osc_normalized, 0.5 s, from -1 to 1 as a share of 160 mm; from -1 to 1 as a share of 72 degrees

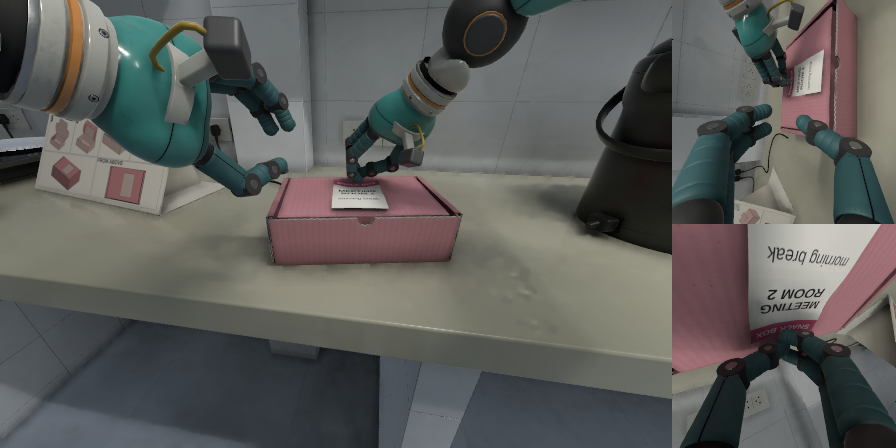R 617 -66 95, 51 40 -76, -22 91 34, 0, tips 0 -2 143, 12 3 145, -12 3 145. L 479 46 166, 76 -50 -41, -48 -1 -88, 26, tips 0 22 145, 12 -21 147, -12 -21 146. Base. Head -3 27. Camera 198 -4 215, 89 -5 -46, -5 -100 0

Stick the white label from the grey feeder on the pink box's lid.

[0.000, 0.000, 0.000, 0.000, 0.000, 0.000, 0.99, 0.000, 0.000, 0.000, 0.000, 0.000, 0.000, 0.000, 0.000, 0.000, -0.053, 0.436, 0.177, 0.031, 0.075, -0.049, 0.59, 0.000, 0.000, 0.000, 0.000, 0.000, 0.000, 0.000, 0.000, 0.000, 0.000, 0.000, 0.000, 0.000, 0.000]
